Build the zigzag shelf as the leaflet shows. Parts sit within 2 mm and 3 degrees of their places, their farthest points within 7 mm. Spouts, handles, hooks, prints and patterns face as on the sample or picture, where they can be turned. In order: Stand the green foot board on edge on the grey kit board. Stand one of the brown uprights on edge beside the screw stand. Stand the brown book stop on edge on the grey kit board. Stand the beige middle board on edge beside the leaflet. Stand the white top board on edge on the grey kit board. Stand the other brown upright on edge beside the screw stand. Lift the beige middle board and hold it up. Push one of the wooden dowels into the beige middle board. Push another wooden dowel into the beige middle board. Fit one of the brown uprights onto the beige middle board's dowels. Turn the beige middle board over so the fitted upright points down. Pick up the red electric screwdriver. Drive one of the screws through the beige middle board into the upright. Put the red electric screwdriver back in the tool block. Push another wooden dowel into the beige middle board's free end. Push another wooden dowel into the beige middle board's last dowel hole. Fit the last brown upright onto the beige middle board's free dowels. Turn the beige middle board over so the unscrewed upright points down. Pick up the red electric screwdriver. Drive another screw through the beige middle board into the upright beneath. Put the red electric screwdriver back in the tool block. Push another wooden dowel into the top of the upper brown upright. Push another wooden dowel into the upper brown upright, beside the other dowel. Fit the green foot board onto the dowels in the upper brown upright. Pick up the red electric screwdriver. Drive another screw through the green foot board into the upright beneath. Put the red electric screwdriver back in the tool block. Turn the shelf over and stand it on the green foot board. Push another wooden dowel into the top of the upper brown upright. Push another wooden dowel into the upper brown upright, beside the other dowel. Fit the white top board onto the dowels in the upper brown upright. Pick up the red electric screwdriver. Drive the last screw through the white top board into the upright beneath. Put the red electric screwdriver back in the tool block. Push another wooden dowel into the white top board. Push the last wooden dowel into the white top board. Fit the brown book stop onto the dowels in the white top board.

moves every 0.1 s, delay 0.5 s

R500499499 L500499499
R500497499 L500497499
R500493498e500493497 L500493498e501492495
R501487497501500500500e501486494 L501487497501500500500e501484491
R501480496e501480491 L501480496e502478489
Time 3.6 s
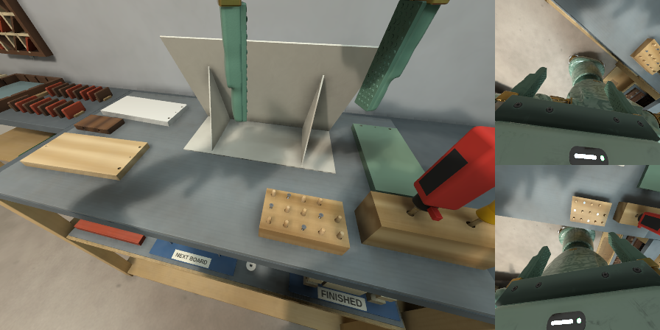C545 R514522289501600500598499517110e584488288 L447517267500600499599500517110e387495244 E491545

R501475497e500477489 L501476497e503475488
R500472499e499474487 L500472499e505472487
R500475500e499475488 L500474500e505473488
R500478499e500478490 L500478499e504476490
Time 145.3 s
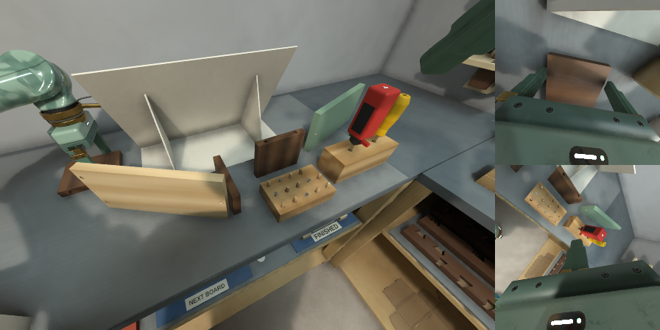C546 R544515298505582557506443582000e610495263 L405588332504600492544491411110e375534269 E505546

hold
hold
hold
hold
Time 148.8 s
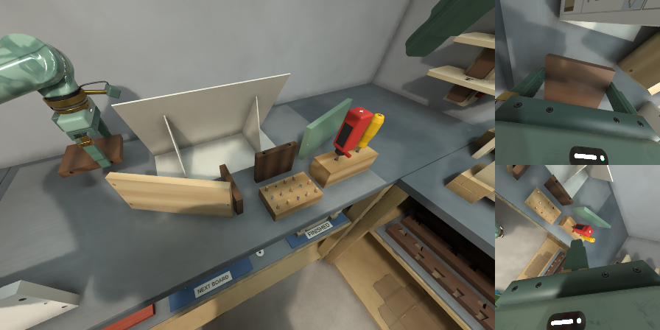C546 R545514308504582558506442581000e610492261 L406583342500600500544500410110e377536275 E505546

R501480500e499480494 L500479500e504481498
R501480499e499480494 L500479499e504480498
R500478499e498479494 L500478499e504479498
R500479500e498479495 L500480499e504481498
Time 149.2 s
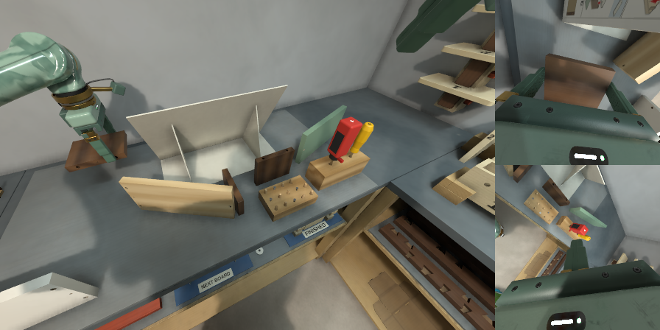C546 R545514312504582558506442581000e610492262 L406583347500600500544500410110e379536279 E505546

R500479500e498479495 L500479500e504480499
R500480500e498479495 L500479500e504480499
R500480500e498480496 L500479500e504481499
R500479499e498479496 L500479500e504481499
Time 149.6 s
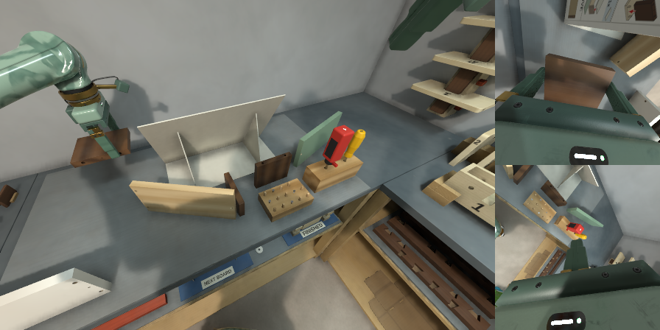C546 R546514316504582558506442581000e610492264 L406584351500600500544500410110e381537282 E505546

R500479499e499479495 L500479500500500500500e504480499
R501480500500500500500e498479495 L500479499e504480499
R501481500e498480496 L500480499e504482499
R500481500e499480497 L500481500e505483500
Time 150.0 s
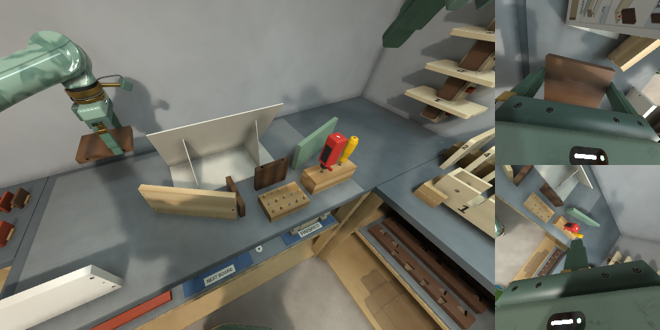C546 R546514320504582558506442581000e609492265 L407584355500600500544500410110e384538286 E505546

R500483500e500480497 L500483500e505482500
R500488500e500483497 L500487499e504486500
R500493500499500500500e500490498 L501492499500500500500
Re499497500 L500497500
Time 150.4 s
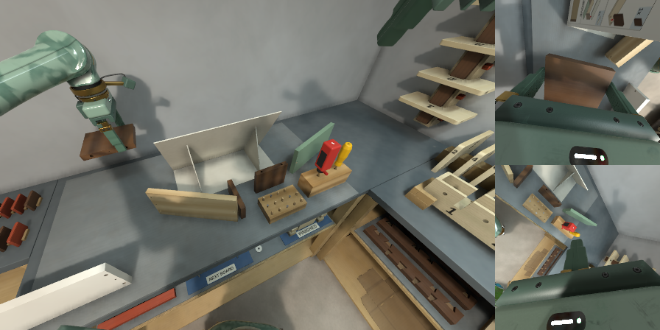C546 R546515324504582558506442581000e609492267 L407585358500600500544500410110e385538288 E505546

R501499501500500500500
hold
hold
R500499498
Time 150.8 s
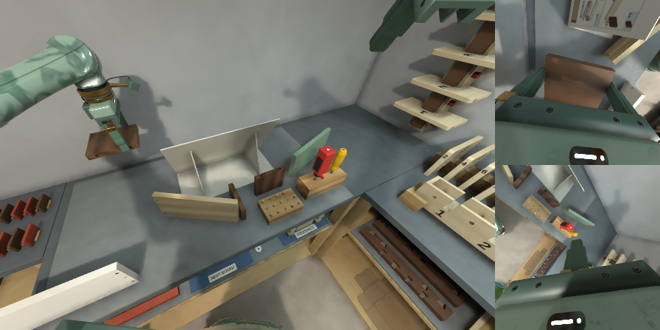C546 R546517326504582557506443582000e609493268 L407587360500600500544500410110e387541291 E505546

B500500502
L500499500 B500500510
B499500523
B498500538
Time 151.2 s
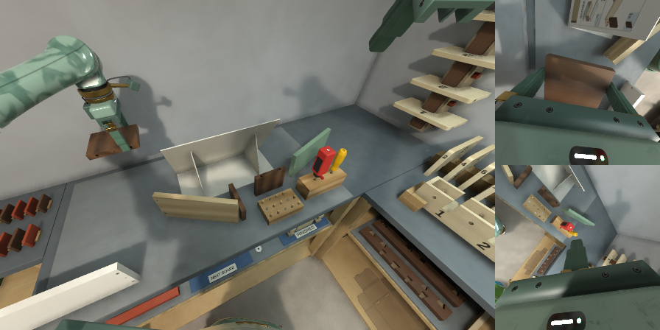C546 R546517327504582557506443582000e609493268 L407587360500600500544500410110e387540291 E505546

B497500551
B497500562
B497500569
B497500574
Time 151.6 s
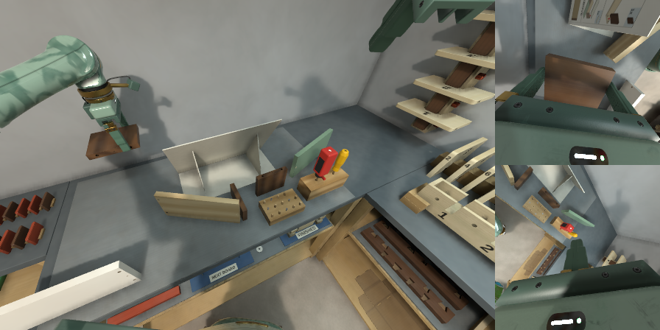C546 R546517326504582557506443582000e608493268 L407587360500600500544500410110e387540291 E505546

B497500575
B497501572
B497501566
B497500559
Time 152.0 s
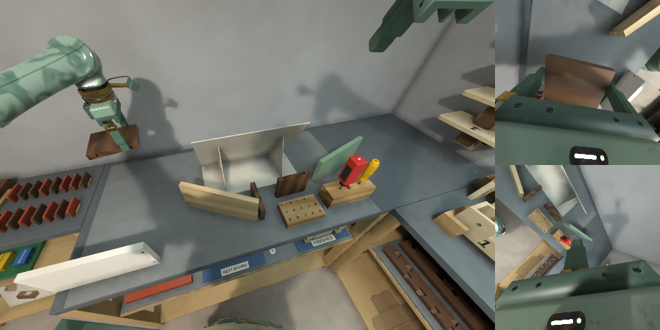C546 R546517326504582557506443582000e609493268 L407587360500600500544500410110e387540291 E505546

B497500548
B498500534
B499500519
hold
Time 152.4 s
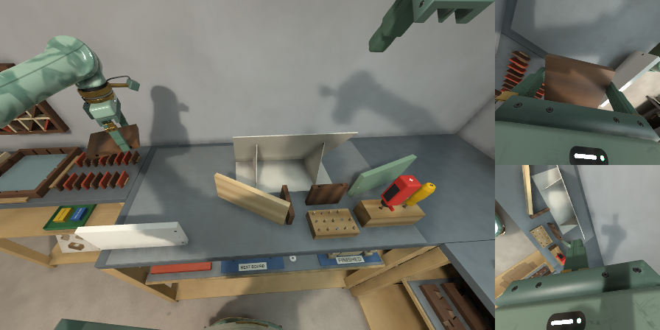C546 R546517326504582557506443582000e609493268 L407587360501600500544500410110e387540291 E505546

hold
hold
hold
hold
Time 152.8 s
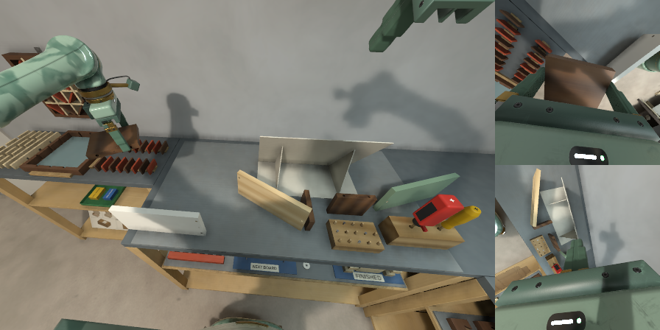C546 R546517326504582557506443582000e609493268 L407587360501600500544500410110e387540291 E505546

R498506500499496500500 L508501498500498499500
R496514502498492500500 L518503497499495497500
R493526504497485500500 L531505496498491493500
R490535505496479500510 L543507495498488490500
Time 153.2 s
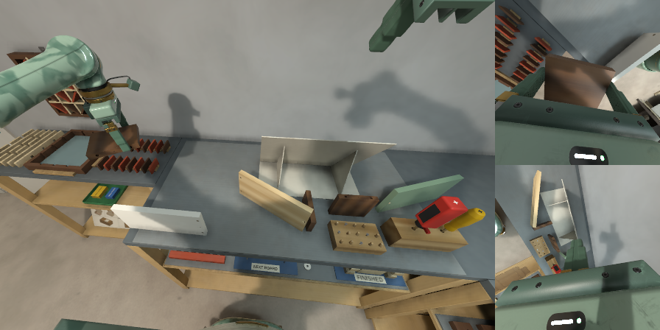C546 R546517326504582557506443582000e609493268 L407587360500600500544500410110e387540291 E505546

R488544506495474501509 L552510493497486489500
R486547506496471501523 L558511492496484488500
R485549506497470502500 L561511492496483487500
R485549506498470503531 L560511492495484487500
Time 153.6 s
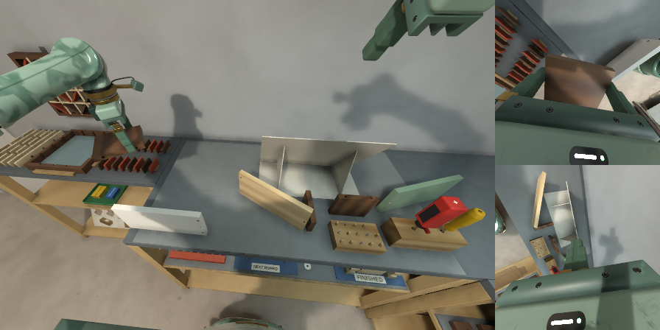C546 R544523327498583555496445583000e611498271 L414589360505600499550497414110e388541291 E505546

R485549506499469504500 L560511492494484486500
R486549506501469504500 L560511492493484487500
R486549506503470505500 L561510492493484487500
R486548505504470507500 L561510492492484487500
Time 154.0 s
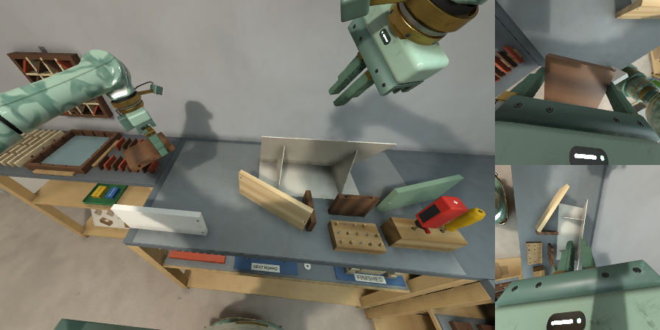C546 R538543330476586544463450578032e616517278 L437594357522597498567483428110e391544294 E505546

R486547505506470508500 L560510492491484487500
R486547506507472508500 L560510492490485487500
R487543505507474508500 L560510492490486487500e523515510
R488538504507477508500 L559510492489486487500e524515509
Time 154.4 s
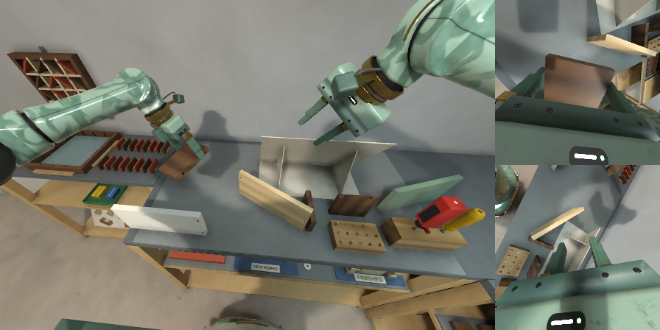C546 R532564333454584529436446555044e618538281 L463599354540591497577464448110e396549298 E505546

R492527503505483507500 L554509493490488488500
R495518501504489504500 L548508494491489489500
R497508500502495502500 L536505496493492492500
L523503497495495495500
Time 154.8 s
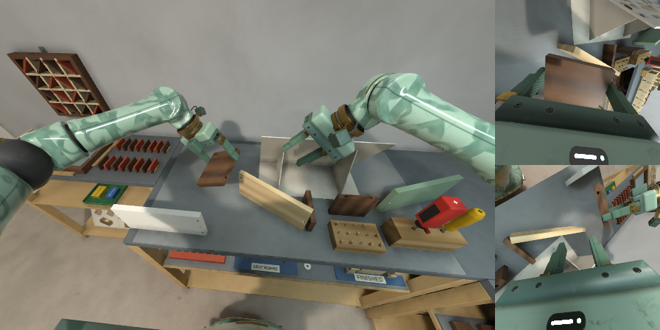C546 R526584335436576513427435522044e615557281 L488604351557582495578444472110e405556302 E505546

L511501498498497497500
hold
hold
hold
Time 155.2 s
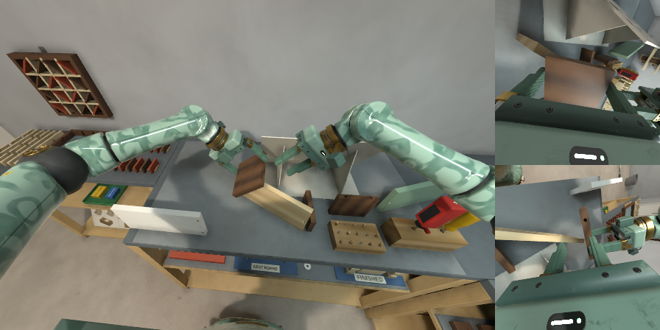C546 R524593336429570505430429505044e612565281 L508607348569572495572431492110e414562305 E505546

hold
hold
hold
R496502501501499499500
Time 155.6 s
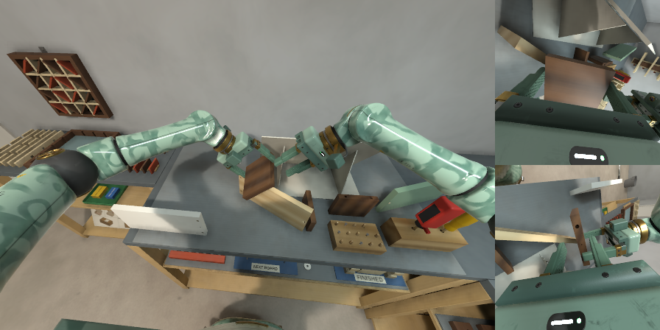C546 R524593336429570505430429505044e612566281 L511608348571570496570429495110e416563305 E505546

R490506502
R483512504
R478517504
R477520503501500499500
R479520502501500499484
R485515501
R491508500
